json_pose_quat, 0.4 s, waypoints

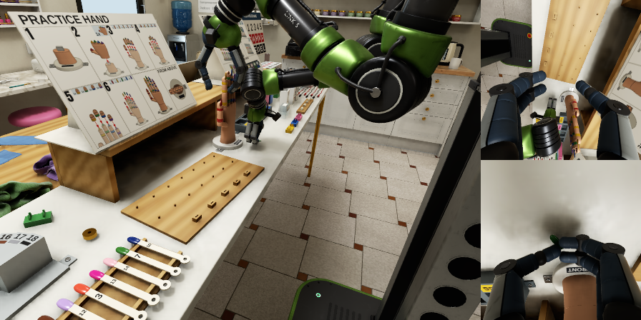R 487 -164 17, 3 -3 -100, 0 100 -3, 0, tips 0 -8 128, 12 6 130, -12 4 129. L 488 104 272, 0 0 -100, 100 8 0, 45, tips 0 32 146, 12 -30 146, -12 -30 146. Base. Camera 171 727 433, 34 -82 -46, -92 -40 4
{"right": {"position": [0.487, -0.164, 0.017], "rotation": [0.015, -0.001, 1.000, -0.015], "gripper": 0.000, "thumb": [0.000, -0.008, 0.128], "index": [0.012, 0.006, 0.130], "middle": [-0.012, 0.004, 0.129]}, "left": {"position": [0.488, 0.104, 0.272], "rotation": [0.001, 0.678, 0.735, 0.001], "gripper": 0.045, "thumb": [0.000, 0.032, 0.146], "index": [0.012, -0.030, 0.146], "middle": [-0.012, -0.030, 0.146]}, "base": [0.000, 0.000, 0.000]}

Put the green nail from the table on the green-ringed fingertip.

{"right": {"position": [0.487, -0.165, 0.027], "thumb": [0.000, -0.006, 0.127], "index": [0.012, 0.004, 0.129]}, "left": {"index": [0.012, -0.031, 0.146]}}
